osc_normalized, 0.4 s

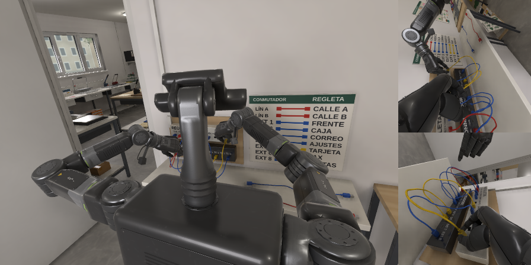R 628 141 1041, 60 3 -80, -1 100 3, 1, tips 16 36 124, 16 59 126, 7 44 68, -9 41 60, -21 40 55. L 459 338 1026, 60 22 -77, -34 94 0, 9, tips 15 -30 124, 15 -64 126, 6 -44 74, -10 -41 65, -21 -39 59. Base. Camera -254 -143 1456, 84 40 -36, 40 -91 -10

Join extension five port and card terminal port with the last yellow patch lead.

[0.043, -0.018, 0.028, 0.000, -0.052, 0.067, 1.00, 0.002, 0.050, -0.031, 0.011, -0.056, -0.033, 0.001, 0.004, -0.024, -0.003, 0.003, -0.014, -0.004, 0.002, -0.016, -0.005, 0.000, 0.002, 0.000, 0.000, 0.000, 0.81, 0.000, 0.000, 0.000, 0.000, 0.000, 0.000, 0.000, 0.000, 0.000, 0.000, 0.000, 0.000, 0.000, 0.000, 0.000, 0.000, 0.000, 0.000]
